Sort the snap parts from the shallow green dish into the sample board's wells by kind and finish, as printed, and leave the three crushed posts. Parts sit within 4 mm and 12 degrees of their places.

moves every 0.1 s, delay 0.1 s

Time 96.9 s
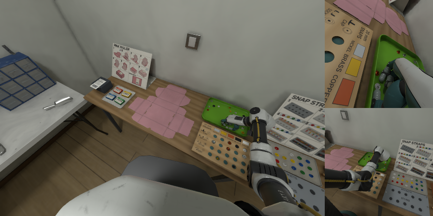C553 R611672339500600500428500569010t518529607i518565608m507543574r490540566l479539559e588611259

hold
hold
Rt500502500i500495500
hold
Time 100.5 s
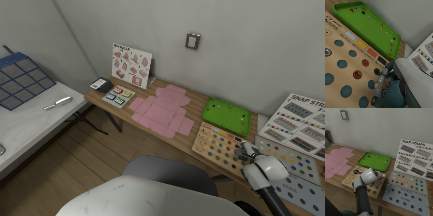C553 R609662292500600501549499587003t518533606i519558608m507545563r490542556l478542551e594601191

R497500475499520500500
R498500476500520500500
R498500476500520500500
R497500477499519500500
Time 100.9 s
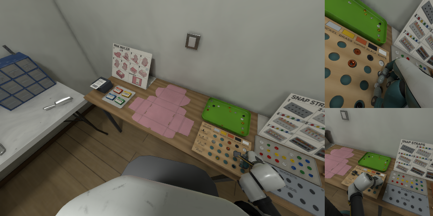C553 R608663281500600501572499570003t518533606i519558608m507545563r490542556l478542551e590600184

R497501478499518500500
R497503481499516500500
R498505485500513500500
R498508491500508500500
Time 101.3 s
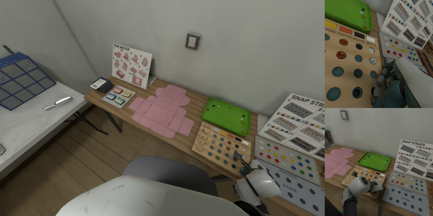C553 R607664272500600501586500551003t518533606i519558608m507545563r490542556l478542551e584601180

R499510497499504500500
R499507500
hold
hold
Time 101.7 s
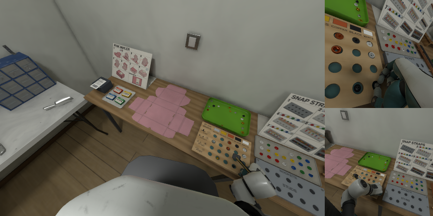C553 R607667270500600500589500545003t518533606i519558608m507545563r490542556l478542551e578605179

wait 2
R499499502
R499499503
R499499503
hold
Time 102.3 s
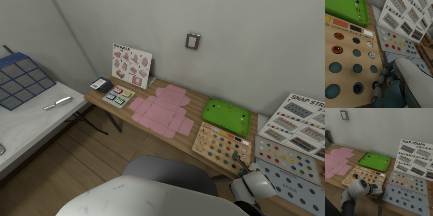C553 R607667271500600500589500546003t518533606i519558608m507545563r490542556l478542551e578605180

hold
Rt500503499i500496498
R499500501t500501499i500499499
Rt500499500i500501500
R499498502t500496501i500504500
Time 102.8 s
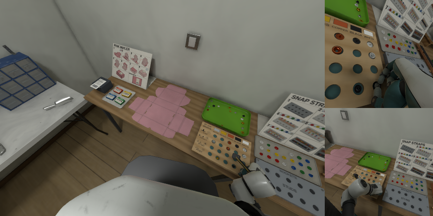C553 R607667271500600500589500546003t518533607i519558608m507545563r490542556l478542551e578605180

R498492503500498500500t500495501i500505500
R498487506500496500500t500497500i500505500m500499503r500499502l500499501
R499488512500491500500i499503500m500499506r500497503l501497503
R499491518500486500500r500498506l501498505
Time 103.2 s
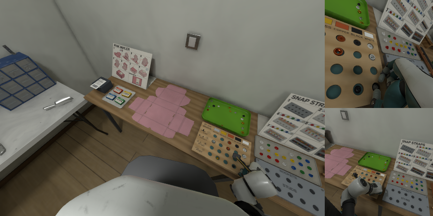C553 R607665271500600500588500548010t518529607i519563608m507545563r490542556l478542551e580604180

R499494522500482499500m500500506r500499504
R498497524500481499500m500500506r500500503l500500502
R498499524500481500500r500500502l500501503
R498499524500481500500r500500502
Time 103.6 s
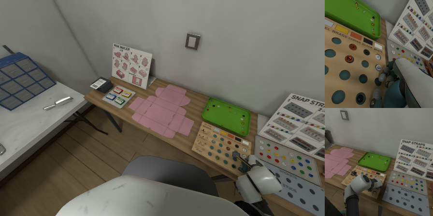C553 R607663279501600500575499567010t518529607i518564608m507544571r490540562l479539556e586602183

R499499524500480500500r500500502l500500503
R498498525500480500500m500500501r500500502
R498498524500481500500r500500502
R498499524501481500500
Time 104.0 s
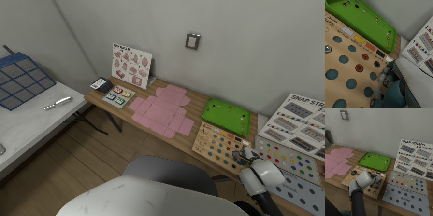C553 R606663289500600500553500585010t518529607i518564608m507544574r490540564l478540559e591603188

R498499524500481501500
R498499524500481501500
R498498525500480500500
R498499524500480500500
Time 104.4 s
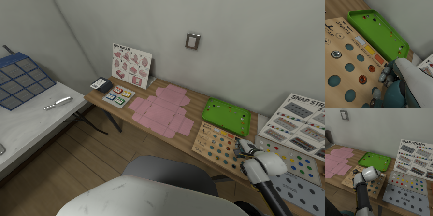C553 R606663298500600500528500596010t518529607i518564608m507544574r490540566l478539559e594605195

R498499524500481500500
R498499524500481500500
R498498524501481500500
R498498523501480500500
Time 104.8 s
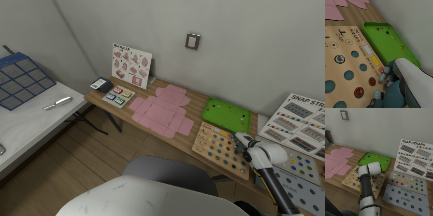C553 R605663308500600500501500600010t518529607i518564608m507544574r490540566l478539559e595609205

R498498523500480500500
R498498523500480500500
R498498524500481500500
R498499523500481500500
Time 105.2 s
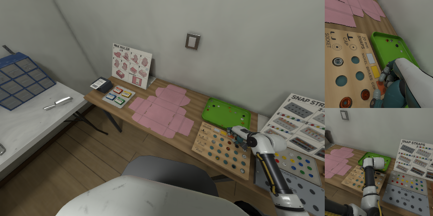C553 R605663317500600500473500596010t518529607i518564608m507544574r490540566l478539559e594613217

R497499523500480500500
R498498523500480500500
R498498523500481500500
R498498523500481499500
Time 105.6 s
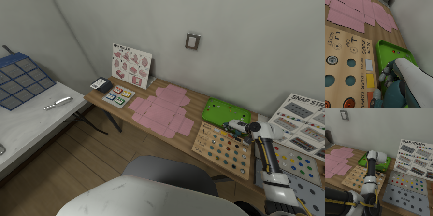C553 R604663326500600500447500585010t518529607i518564608m507544574r490540566l478539559e592616233

R497499522501481499500
R498499521501481500500
R498500518500483500500
R498500516500486500500
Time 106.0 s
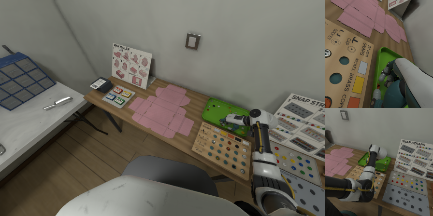C553 R604663335500600500426500568010t518529607i518564608m507544574r490540566l478539559e588615250

R498503512500490499500
R498504508500493499500
R498502504500496500500
R499499501
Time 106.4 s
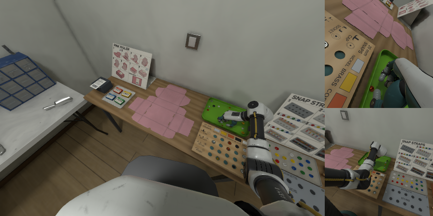C553 R604665341500600500416500555010t518529607i518564608m507544574r490540566l478539559e585611262

hold
hold
hold
hold
hold
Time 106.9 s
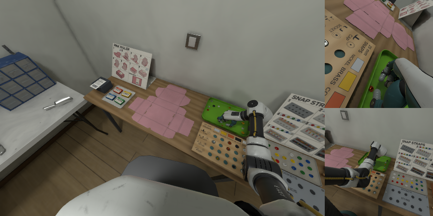C553 R604665341500600500416500554010t518529607i518564608m507544574r490540566l478539559e585611264

R499498497
hold
hold
R498498499
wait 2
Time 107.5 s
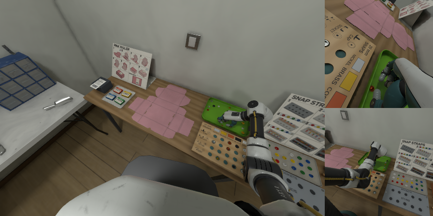C553 R603665341500600500416500554010t518529607i518564608m507544574r490540566l478539559e585611263

R499504500
R499509500
R499513500
R499512500
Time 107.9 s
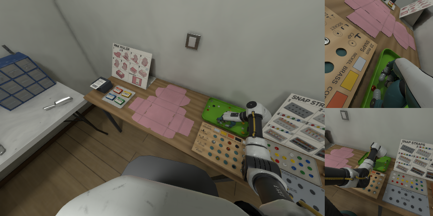C553 R603668341499600500416500554010t518529607i518564608m507544574r490540566l478539559e585611264

R499509499
R499506499
hold
hold
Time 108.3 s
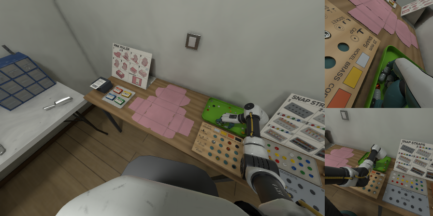C553 R604672341499600500416499554010t518529607i518564608m507544574r490540566l478539559e584611265

hold
Rt499505500i500495500
hold
R498499499i501495500
Rt500502500i501495500
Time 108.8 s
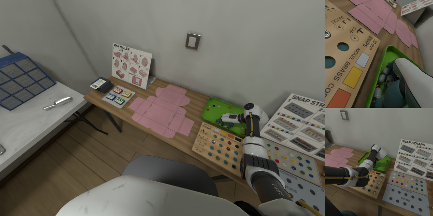C553 R604672341500600500416500554004t517533607i518560608m507544574r490540566l478539559e584611265

Ri500495500
Rt501498499i500499499
Rt501501498i501498498m500500498r500501499l501500499
Rt501503497i501497497m500500497r500500497l501500497
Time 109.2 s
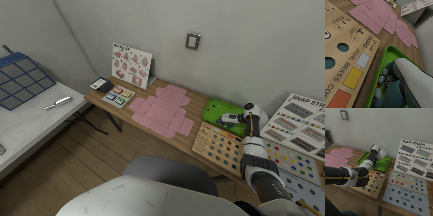C553 R603672341500600500416500554003t518532607i518558608m507544574r490540566l478539559e584611265

Ri500498499
Rt500504498i500496499m500500497r500500497
Rm500500497r500500497l500500498
Rt499501499i500497499m500500497l500500498
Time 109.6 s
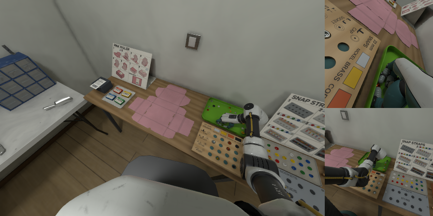C553 R603672341500600500416499554003t518533606i518558608m507544570r490540562l479539556e584611265

Rm500500497r500501498l500501498
hold
R499494500
R499485499
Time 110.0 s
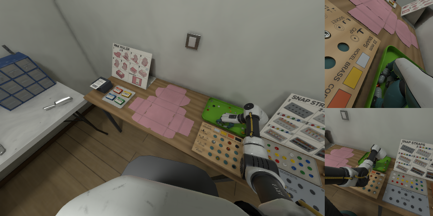C553 R603672341499600500416499554003t518533606i518558608m507544567r490541560l479540554e584611265

R499477495500503499500
R497474486500508499500
R494479477500513500500
R491488472500517501500
